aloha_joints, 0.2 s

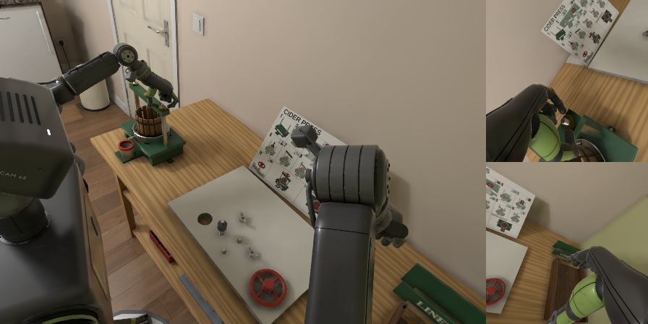R joints 126 46 -83 92 -91 97 -134, 487 -219 463, 0 0 -100, 100 0 0, 96, tips 15 -12 123, 21 106 124, 4 106 125, -13 107 122, -28 104 102. L joints 118 102 -96 91 99 -77 -23, 365 571 245, 0 0 -100, -97 22 0, 17, tips 16 -25 107, 17 -69 109, 7 -45 63, -10 -43 56, -22 -42 51. Torso joints 403. Base. Camera 172 -366 856, 39 63 -67, 90 -42 12
[2.054, 1.777, -1.678, 1.591, 1.731, -1.344, -0.407, 0.18, 0.016, -0.025, 0.107, 0.017, -0.069, 0.109, 0.007, -0.045, 0.063, -0.010, -0.043, 0.056, -0.022, -0.042, 0.051, 2.197, 0.796, -1.441, 1.604, -1.580, 1.687, -2.334, 1.00, 0.015, -0.012, 0.123, 0.021, 0.106, 0.124, 0.004, 0.106, 0.125, -0.013, 0.107, 0.122, -0.028, 0.104, 0.102, 0.403, 0.000, 0.000, 0.000]

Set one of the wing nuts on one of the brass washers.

[2.054, 1.777, -1.678, 1.591, 1.731, -1.344, -0.406, 0.19, 0.016, -0.024, 0.107, 0.016, -0.070, 0.108, 0.007, -0.044, 0.069, -0.010, -0.041, 0.060, -0.021, -0.040, 0.055, 2.197, 0.796, -1.441, 1.604, -1.580, 1.687, -2.334, 1.00, 0.015, -0.012, 0.123, 0.021, 0.106, 0.124, 0.004, 0.106, 0.125, -0.013, 0.107, 0.122, -0.028, 0.104, 0.102, 0.403, 0.000, 0.000, 0.000]
